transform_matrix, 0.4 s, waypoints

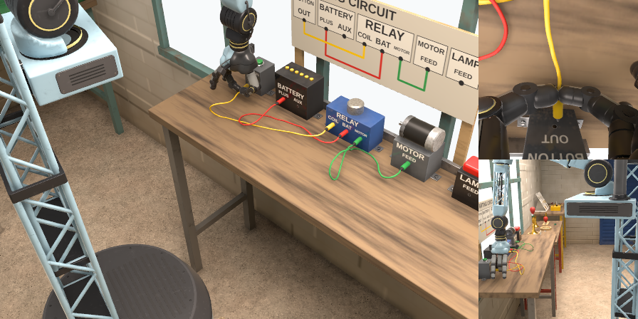R 593 106 37, -1 8 -100, -33 94 8, 0, tips 0 -12 158, 30 95 176, 0 9 160, -30 94 176. Base. Camera -112 -1284 1114, 33 68 -66, 87 -49 -7
matrix: -0.944 -0.329 -0.007 0.593 -0.329 0.941 0.085 0.106 -0.021 0.082 -0.996 0.037; gripper: 0.000; thumb: 0.000 -0.012 0.158; index: 0.030 0.095 0.176; middle: 0.000 0.009 0.160; ring: -0.030 0.094 0.176
base: 0.000 0.000 0.000

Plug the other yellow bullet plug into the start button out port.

matrix: -0.941 -0.337 -0.005 0.608 -0.336 0.937 0.092 0.106 -0.026 0.089 -0.996 0.037; thumb: 0.000 0.002 0.148; middle: 0.000 -0.014 0.145; ring: -0.030 0.095 0.176
